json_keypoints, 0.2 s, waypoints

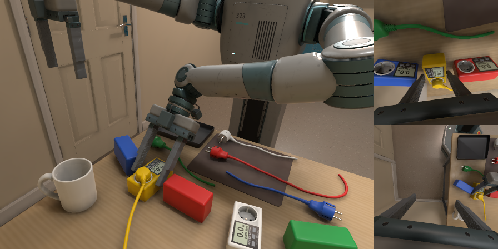R 660 -290 252, 0 0 -100, 0 100 0, 128. L 648 -8 41, 63 -1 -78, -4 100 -4, 71. Camera 956 313 434, -72 -50 -49, -59 80 5
{"right": {"points": [659.5, -289.6, 371.8, 659.6, -363.5, 251.7, 659.6, -215.5, 251.8]}, "left": {"points": [572.7, -7.3, 134.4, 646.1, 36.8, 38.9, 649.4, -53.7, 42.7]}}

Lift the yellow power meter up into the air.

{"right": {"points": [661.6, -290.5, 370.1, 661.4, -364.4, 250.1, 661.5, -216.4, 250.1]}, "left": {"points": [573.8, -7.0, 116.7, 646.9, 20.4, 22.1, 648.7, -30.2, 22.4]}}
